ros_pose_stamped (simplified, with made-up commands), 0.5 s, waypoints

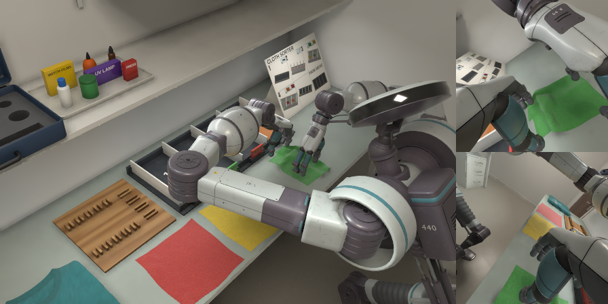R 469 -157 74, 0 0 -100, -4 100 0, 76, tips 22 10 153, 30 106 154, 6 105 154. L 617 -163 76, 0 -2 -100, -3 100 -2, 75, tips 21 -10 153, 30 -106 155, 6 -106 154. Base. Camera -143 965 1131, 53 -57 -63, -72 -69 2
right_pose: {position: {x: 0.4686, y: -0.1575, z: 0.0736}, orientation: {x: 0.019, y: -1.000, z: -0.002, w: 0.001}}
right_gripper: {position: 0.0756}
right_thumb: {thumb_x: 0.0217, thumb_y: 0.0097, thumb_z: 0.1533}
right_index: {index_x: 0.0301, index_y: 0.1058, index_z: 0.1544}
right_middle: {middle_x: 0.0057, middle_y: 0.1055, middle_z: 0.1542}
left_pose: {position: {x: 0.6174, y: -0.1633, z: 0.0756}, orientation: {x: -0.016, y: 1.000, z: -0.008, w: 0.001}}
left_gripper: {position: 0.0750}
left_thumb: {thumb_x: 0.0211, thumb_y: -0.0102, thumb_z: 0.1532}
left_index: {index_x: 0.0299, index_y: -0.1056, index_z: 0.1546}
left_middle: {middle_x: 0.0057, middle_y: -0.1055, middle_z: 0.1541}
base: {forward: 0.0000, left: 0.0000, turn_left: 0.000}

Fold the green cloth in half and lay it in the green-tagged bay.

right_pose: {position: {x: 0.4653, y: -0.1391, z: 0.0483}, orientation: {x: 0.018, y: -1.000, z: -0.004, w: 0.000}}
right_gripper: {position: 0.0751}
right_thumb: {thumb_x: 0.0219, thumb_y: 0.0097, thumb_z: 0.1532}
right_middle: {middle_x: 0.0056, middle_y: 0.1058, middle_z: 0.1541}
left_pose: {position: {x: 0.6192, y: -0.1457, z: 0.0503}, orientation: {x: -0.016, y: 1.000, z: -0.007, w: 0.000}}
left_gripper: {position: 0.0748}
left_thumb: {thumb_x: 0.0214, thumb_y: -0.0103, thumb_z: 0.1531}
left_index: {index_x: 0.0299, index_y: -0.1047, index_z: 0.1547}
left_middle: {middle_x: 0.0057, middle_y: -0.1052, middle_z: 0.1549}
base: {forward: 0.0008, left: 0.0000, turn_left: 0.000}
